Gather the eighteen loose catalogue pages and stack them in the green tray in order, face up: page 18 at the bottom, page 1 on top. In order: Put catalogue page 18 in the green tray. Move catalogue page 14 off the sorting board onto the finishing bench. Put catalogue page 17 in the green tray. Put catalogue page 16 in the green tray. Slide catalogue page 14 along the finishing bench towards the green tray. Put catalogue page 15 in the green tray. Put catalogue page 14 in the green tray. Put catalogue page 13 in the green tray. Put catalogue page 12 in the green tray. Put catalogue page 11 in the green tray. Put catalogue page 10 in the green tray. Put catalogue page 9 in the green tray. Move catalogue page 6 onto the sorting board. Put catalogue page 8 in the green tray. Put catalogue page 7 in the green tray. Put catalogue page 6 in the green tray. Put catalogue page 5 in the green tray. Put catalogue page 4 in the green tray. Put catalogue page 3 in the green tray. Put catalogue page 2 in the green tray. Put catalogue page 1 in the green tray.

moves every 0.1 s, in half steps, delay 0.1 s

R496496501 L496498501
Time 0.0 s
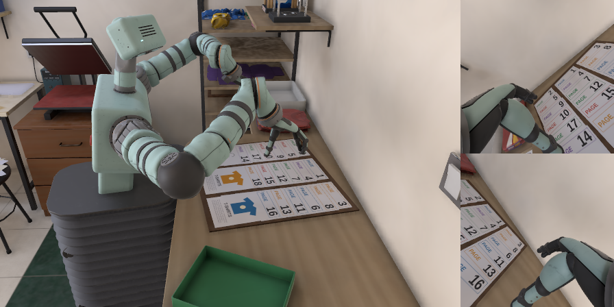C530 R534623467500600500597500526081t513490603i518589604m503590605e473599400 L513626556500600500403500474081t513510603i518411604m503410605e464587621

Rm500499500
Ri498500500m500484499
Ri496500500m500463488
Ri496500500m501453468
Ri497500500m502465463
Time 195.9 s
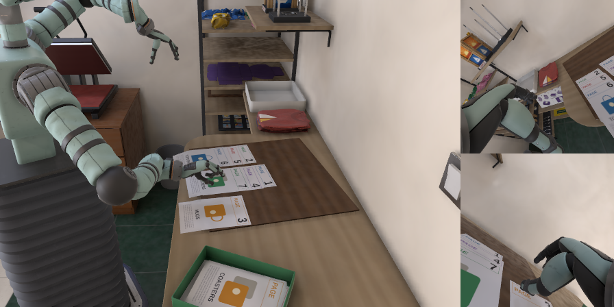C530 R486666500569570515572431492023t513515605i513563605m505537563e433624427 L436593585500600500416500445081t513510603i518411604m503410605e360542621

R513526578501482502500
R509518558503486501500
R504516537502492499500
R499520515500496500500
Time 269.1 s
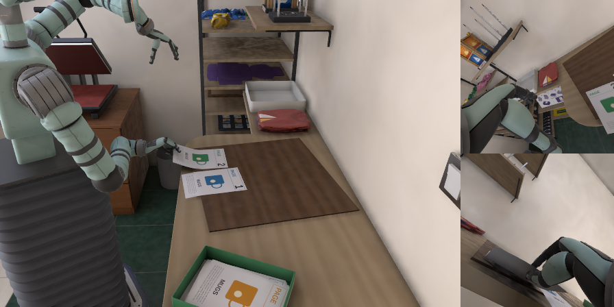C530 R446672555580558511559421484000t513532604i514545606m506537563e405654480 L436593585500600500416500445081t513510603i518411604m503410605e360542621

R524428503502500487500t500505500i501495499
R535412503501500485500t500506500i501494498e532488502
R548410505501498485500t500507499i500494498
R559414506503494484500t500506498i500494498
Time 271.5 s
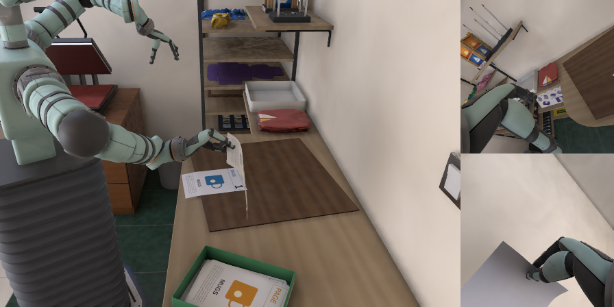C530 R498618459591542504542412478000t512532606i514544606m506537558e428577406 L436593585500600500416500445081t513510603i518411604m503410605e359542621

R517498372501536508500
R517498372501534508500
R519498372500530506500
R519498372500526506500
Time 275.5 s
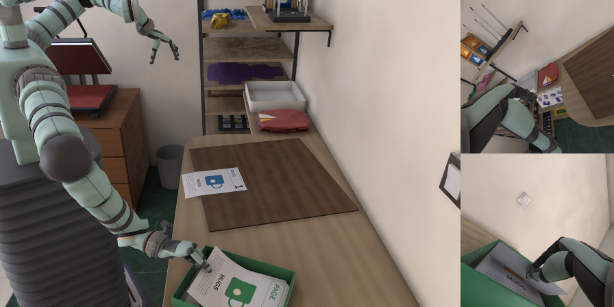C530 R483669406569569478558430458000t512532606i514544606m506537558e420590401 L436593585500600500416500445081t513510603i518411604m503410605e359542621

Ri501494498
Rt501502499i500500499m500500501
R498492501t500491499i499511500m500500503
R491490503t501483499i499518500m500500504
R461484511t500483499i499517500
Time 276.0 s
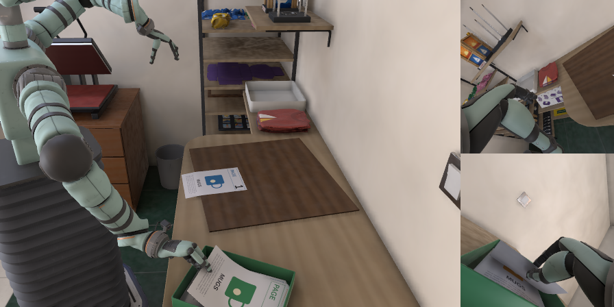C530 R483669406569569479558430458001t512530605i513549606m506537560e420589400 L436593585500600500416500445081t513510603i518411604m503410605e359542621

R438476523
R441474545
R456478565
R482486580500492500500
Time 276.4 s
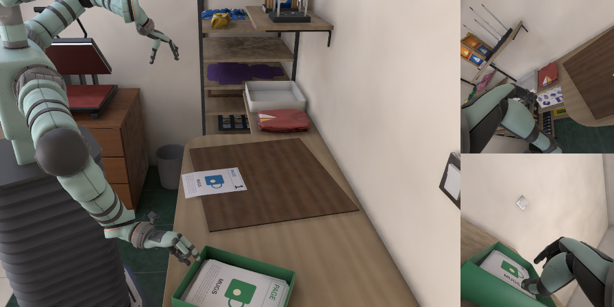C530 R472665413569570478558430458022t512516604i513563606m506537562e419587400 L436593585500600500416500445081t513510603i518411604m503410605e359542621

R505492591500484500500
R515494602500480500500
R518496610500478500500
R517494614500478500500e517548520
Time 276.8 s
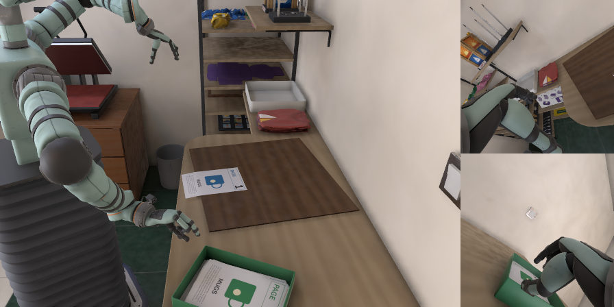C530 R473663435570570486562430465022t512515604i513563606m506537562e420596402 L436593585500600500416500445081t513510603i518411604m503410605e360542621

R515494615500478500500
R516496617502476499500
R518496616502476499500
R518496616500476500500
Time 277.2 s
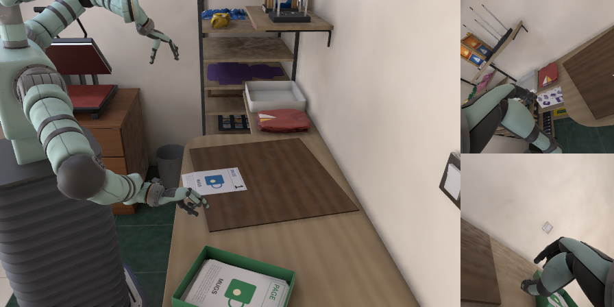C530 R477663457571570496567430474022t512515604i513563606m506537562e423605406 L436593585500600500416500445081t513510603i518411604m503410605e360542621

R518496616501476502500
R517498614501476502500
R515504615500476500500
R516518613500478500500
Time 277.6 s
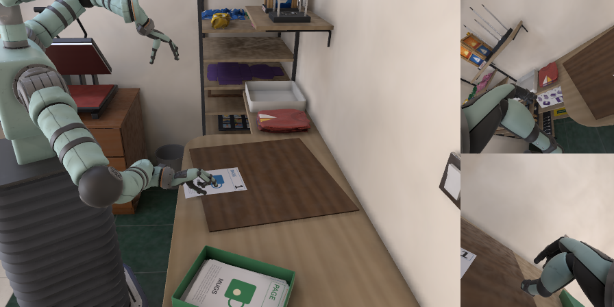C530 R481663484570570509571431486022t512515604i513563606m506537562e428617416 L436593585500600500416500445081t513510603i518411604m503410605e360542621

R515530609501478502500
R514534601503480501500
R513530589502482499500e521528563
R508522569500484500500
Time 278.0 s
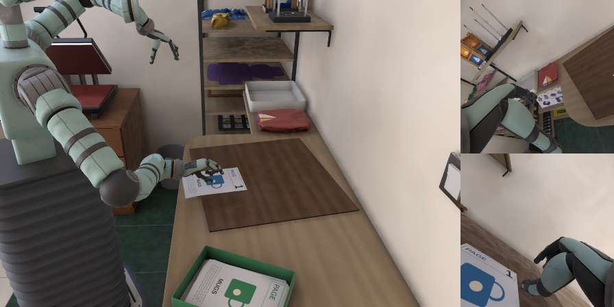C530 R486670510568570520572431497022t512515604i513563605m506537562e433629434 L436593585500600500416500445081t513510603i518411604m503410605e360542621

R505518547501488502500
R501518523
R498518507
R496512501
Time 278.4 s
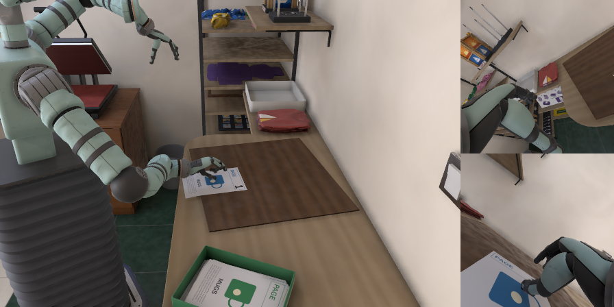C530 R487675519566571525572431502022t512515604i513563606m506537562e434631439 L436593585500600500416500445081t513510603i518411604m503410605e359542621

R493504498
R479500494
R461498492
R446498489t500498501
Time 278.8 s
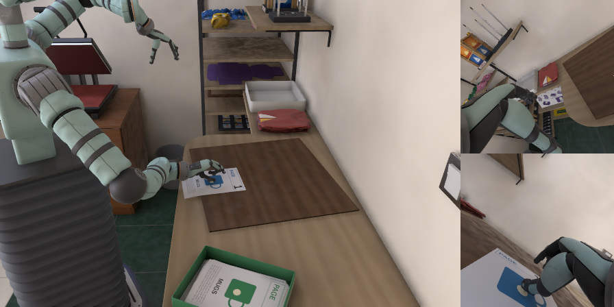C530 R485677519566571525573431502021t513517604i513563605m506537562e433632439 L436593585500600500416500445081t513510603i518411604m503410605e359542621

R439496487t500497501
R456482489
R473470494
R458476493500506494500
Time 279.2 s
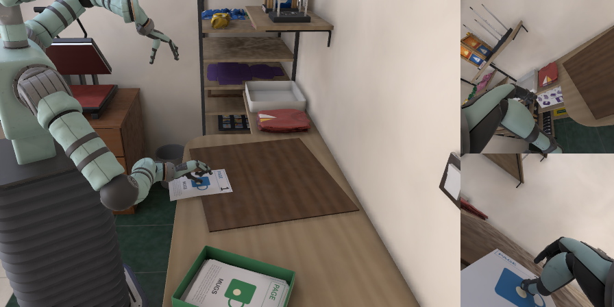C530 R474674516566571525573431502023t513515605i513563605m506537562e428634434 L436593585500600500416500445081t513510603i518411604m503410605e359542621

R433490489503512489500t500501500
R420496489504512486500
R418498487504512486500e434544503
R418498487504514486500e426542506
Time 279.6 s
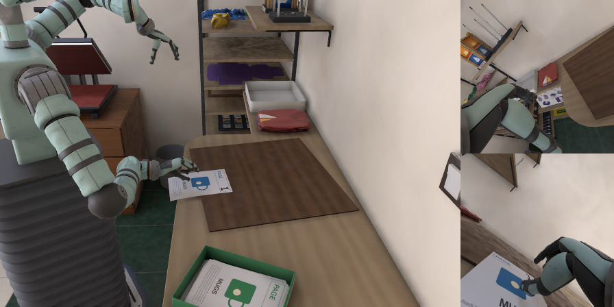C530 R460672514573565521567426496023t513515605i513563605m506537562e416643433 L436593585500600500416500445081t513510603i518411604m503410605e360542621

R420502489504512486500e422538505
R431524489e436528504
R448544490501502497500e458518506
R479552494e484510514
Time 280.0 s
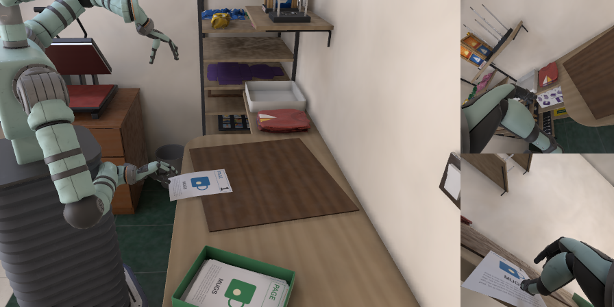C530 R445675511579559518561422490022t513515605i513563605m506537562e404648434 L436593585500600500416500445081t513510603i518411604m503410605e360542621

R507550502e507506521
R534530508500500500500e528500522
R549508509e539494516
R532498506
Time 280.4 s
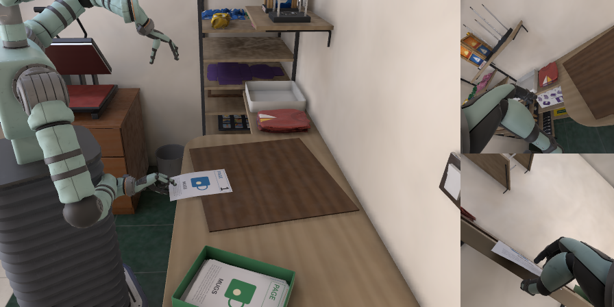C530 R446685511579558518560421489022t513515605i513563605m506537562e404650438 L436593585500600500416500445081t513510603i518411604m503410605e360542621

R509496503
hold
hold
R497492499t500504500i500496500
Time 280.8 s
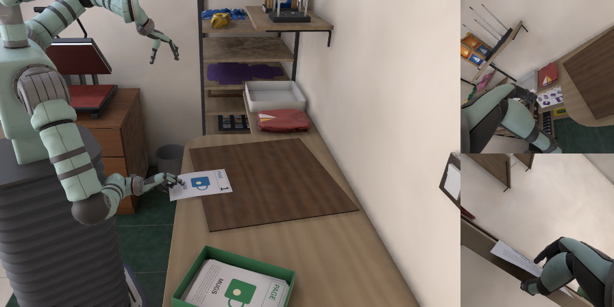C530 R451685512579559517561421489022t513515605i513563605m506537562e407649439 L436593585500600500416500445081t513510603i518411604m503410605e360542621

R497488499500502500500t500506500i500494500
R496480499t500506500i500494500
R496472499t500506500i500494500
R494472500t500506500i500494500
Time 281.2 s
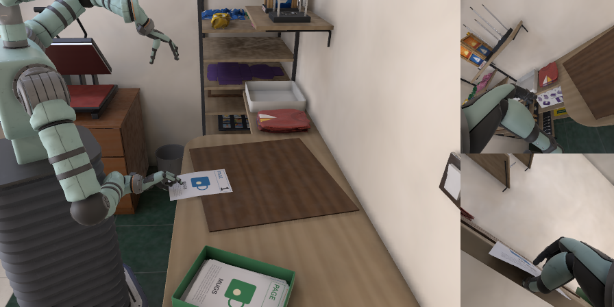C530 R451682512579559517561421489015t513520605i513558606m506537562e407649438 L436593585500600500416500445081t513510603i518411604m503410605e360542621

R493474498t500505500i500494500
R495476497t500506500i501494500
R496480499t500506500i501494500
R496486499t500506500i501494500
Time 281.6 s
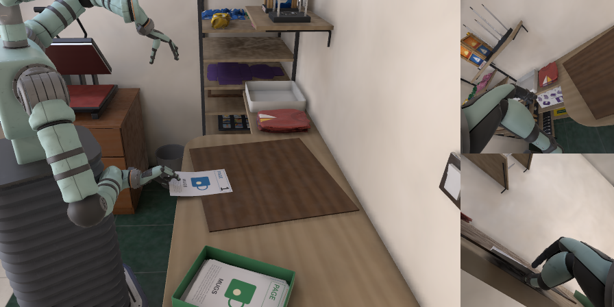C530 R450677512579559517561422489005t513526605i513551606m506537562e406648436 L436593585500600500416500445081t513510603i518411604m503410605e360542621

R496488499t500506500i501494500
R496488499t500506499i501494499
R496490499t500507499i501493498
R497490499t500506499i501494498
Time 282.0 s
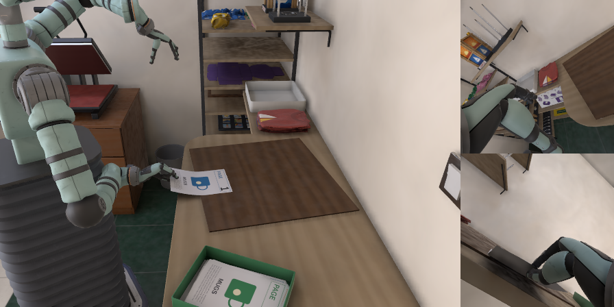C530 R449675512579559517561422489000t513533605i514545606m506537562e405648435 L436593585500600500416500445081t513510603i518411604m503410605e360542621

R500484500i500497499
R505466503501500496500t500505498i500494498m500500499
R511446503501500491500t500505498m500500498e514494497
R523426505502500487500i501493498m500500497e525490498
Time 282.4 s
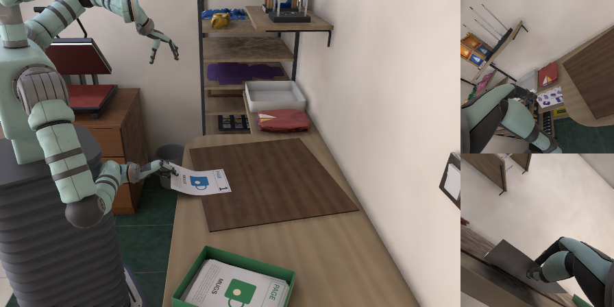C530 R450671512580558517560421489000t512534605i514546606m506537562e406648434 L436593585500600500416500445081t513510603i518411604m503410605e360542621

R536412507503500484500
R550408511503500484500m500500498
R559412512503500484500
R566418510504500486500
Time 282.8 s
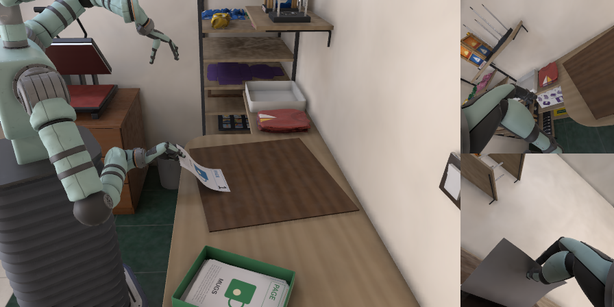C530 R458653514585549518552415487000t513533605i514544606m506537559e412645434 L436593585500600500416500445081t513510603i518411604m503410605e360542621

R573424503503500491500e566460503
R578430489502500493500e570444489
R577434466500500494500
R561438429501504496500
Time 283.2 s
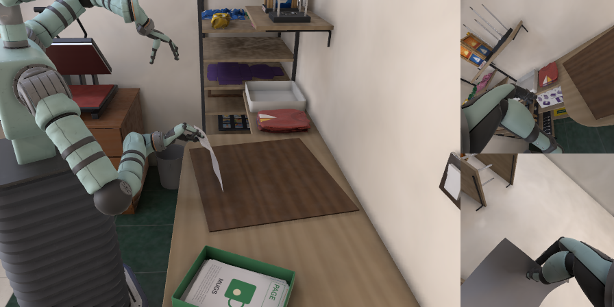C530 R475636514589542519545412486000t513533605i514544606m506537558e426636434 L436593585500600500416500445081t513510603i518411604m503410605e360542621

R539444396501510497500
R529454383500514500500
R527462379500516500500e494394424
R529470377499518498500
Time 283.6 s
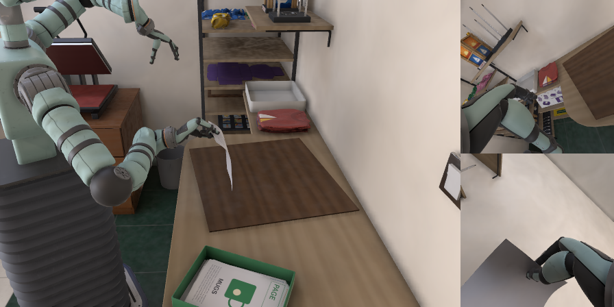C530 R486624494590541514543411483000t513533605i514544606m506537558e430617418 L436593585500600500416500445081t513510603i518411604m503410605e359542621

R529476377497522499500
R526482375498522501500
R525488374500522500500
R525492372503524501500
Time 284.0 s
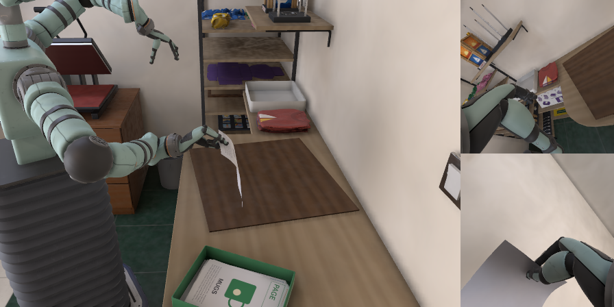C530 R493619466591541502540411478000t513533605i514544606m506537558e427590405 L436593585500600500416500445081t513510603i518411604m503410605e359542621

R525494372503526503500
R525496372502528506500
R525498372501530510500
R524498370501528510500
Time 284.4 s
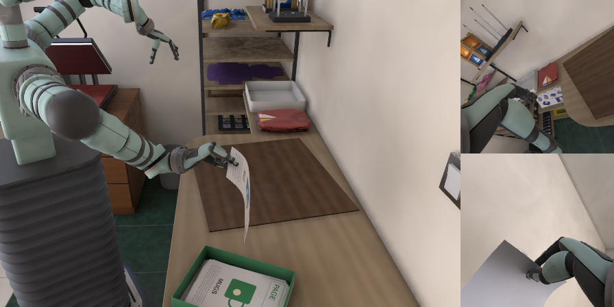C530 R500618438589543487538413470000t513533605i514545606m506537558e425568406 L436593585500600500416500445081t513510603i518411604m503410605e359542621

R522498370501524510500
R522502377501518508500
R522504387499510504500
R523512404499506503500
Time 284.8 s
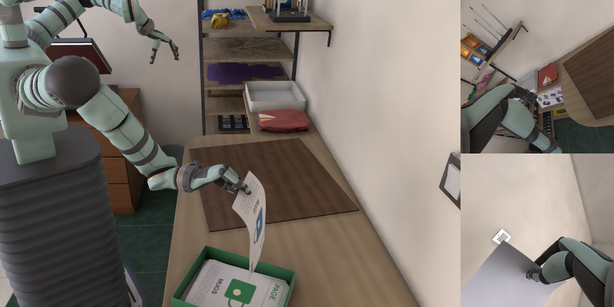C530 R506619410583549474538416463000t513533605i514545606m506537558e426556411 L436593585500600500416500445081t513510603i518411604m503410605e359542621

R524518425
R513512458
hold
R496498499
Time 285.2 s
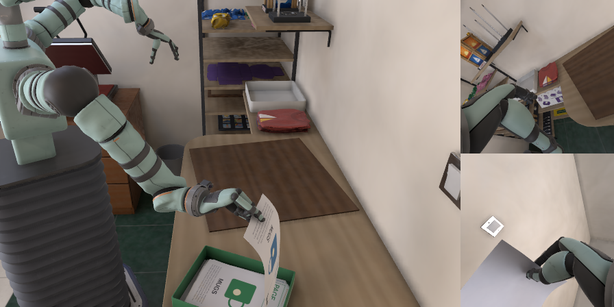C530 R512622394582550472538416462000t513533605i514545606m506537558e425560409 L436593585500600500416500445081t513510603i518411604m503410605e359542621

hold
hold
hold
hold
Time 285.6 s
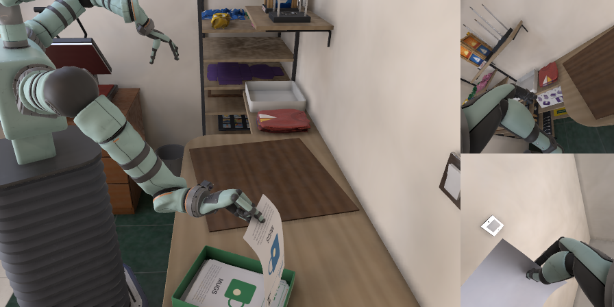C530 R511622394582550471538416462000t513533605i514545606m506537558e425560408 L436593585500600500416500445081t513510603i518411604m503410605e359542621

hold
hold
R493542504
R482584510
